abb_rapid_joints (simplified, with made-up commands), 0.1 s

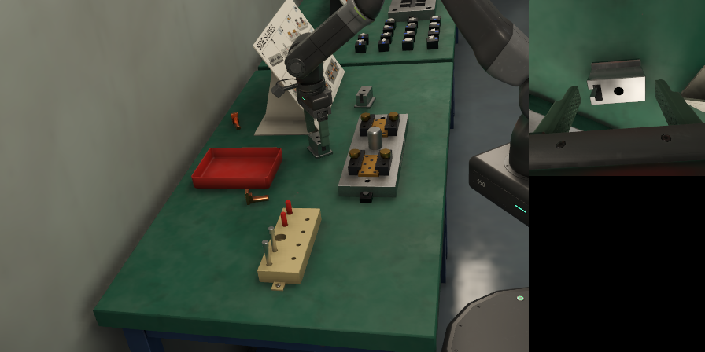R joints 41 46 81 0 53 143, 422 -399 53, 0 0 -100, -7 -100 0, 83. Torso joints 472. Base. Camera 1015 976 830, -26 -82 -51, -91 38 -15
MoveAbsJ [40.9,46.5,80.8,0.0,52.9,142.9], v10, fine, tool0;
g_MoveTo 83.5;
Set_torso [472.0];
Set_base [0.0,0.0,0.0];

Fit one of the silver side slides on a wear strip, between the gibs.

MoveAbsJ [40.9,47.7,81.1,0.0,51.3,143.0], v80, fine, tool0;
